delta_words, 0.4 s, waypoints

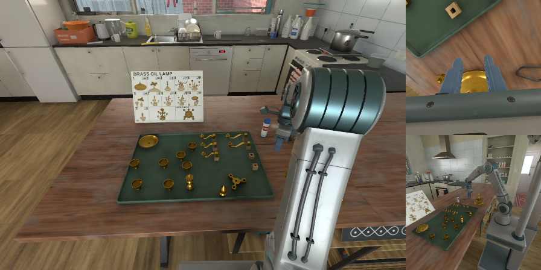R 309 506 528, 2 100 -2, 44 1 90, 30. Base. Camera 1542, 0 65 76, 100 0 0

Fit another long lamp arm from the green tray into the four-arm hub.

R left 77 down 53 away 118 tipnear 3 ccw 27 tipright 12 B500500500
